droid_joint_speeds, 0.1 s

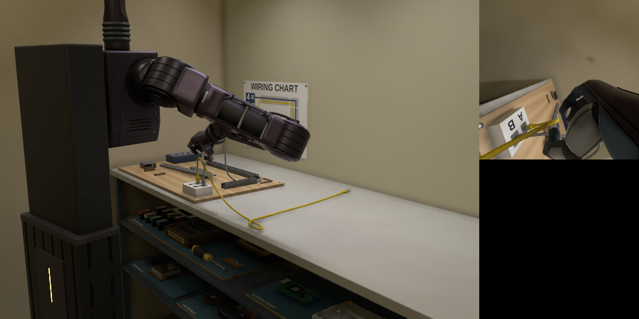R joints 54 43 -78 129 49 -34 -17, 380 55 998, 43 37 -83, -17 93 32, 14, tips 14 21 91, 15 58 91, 5 36 62, -8 34 56, -18 33 50. Torso joints 737. Base. Camera -640 -1015 1287, 73 65 -20, 67 -75 0

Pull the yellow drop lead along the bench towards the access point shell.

[0.40, 0.40, -0.20, -0.19, 1.16, -0.07, -0.38, 0.83, 0.000, 0.000, 0.000, 0.000, 0.000, 0.000, 0.000, 0.000, 0.000, 0.000, 0.000, 0.000, 0.000, 0.000, 0.000, 0.000, 0.000, 0.000, 0.00]
